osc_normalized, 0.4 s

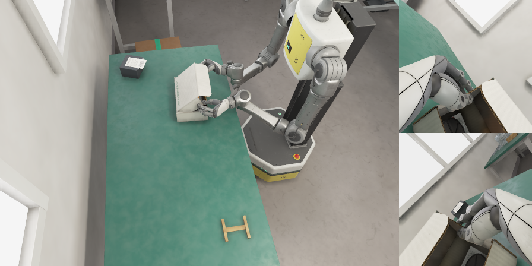R 601 -134 128, 95 31 -11, 31 -95 0, 3, tips 17 38 134, 28 57 137, 7 58 135, -11 56 131. L 618 115 129, 89 -44 -10, -44 -90 0, 0, tips 17 -41 134, 26 -57 135, 6 -57 135, -11 -54 130. Base. Camera 785 1025 1296, -10 -53 -84, -99 16 1

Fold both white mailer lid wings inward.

[0.000, 0.000, 0.000, 0.000, 0.000, 0.000, 0.53, -0.016, -0.070, 0.002, -0.010, 0.095, -0.012, 0.000, 0.078, -0.002, 0.000, 0.054, 0.000, 0.000, 0.000, 0.000, 0.000, 0.000, 0.000, 1.00, 0.000, 0.000, 0.000, 0.000, 0.000, 0.000, 0.000, 0.000, 0.000, 0.000, 0.000, 0.000, 0.000, 0.000, 0.000]
